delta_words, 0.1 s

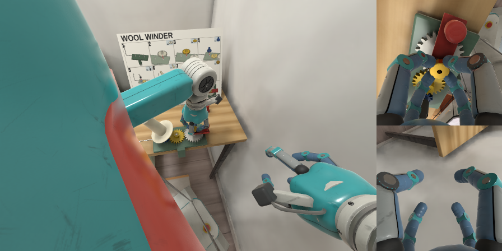R 187 251 77, 10 76 64, 78 -46 43, 56, tips 0 -35 123, 34 0 123, 0 34 123, -34 0 123. L 21 389 270, -1 100 0, 96 1 -29, 19, tips 0 16 121, 15 0 121, 0 -17 121, -17 0 121. Base. Head 54 54. Camera 1206, 0 81 59, 100 0 0

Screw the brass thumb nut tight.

R right 0 open 1t500500500i500500500m500500500r500500500 L up 1 away 1 cw 27 close 15t500468473i459500458m500541457r542500458 B500500500
